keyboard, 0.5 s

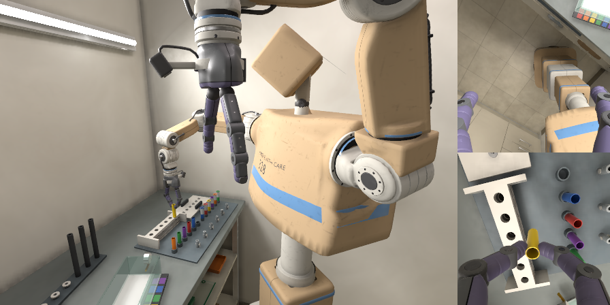R -258 504 999, 2 100 -1, 82 -2 -57, 10, tips 0 -15 145, 0 12 146. L -12 92 336, 0 100 0, -33 0 94, 126, tips 0 75 146, 0 -74 147. Base. Camera 646, 0 25 97, 100 1 0

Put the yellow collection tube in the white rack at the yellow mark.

R> a52 f18 s25 x10
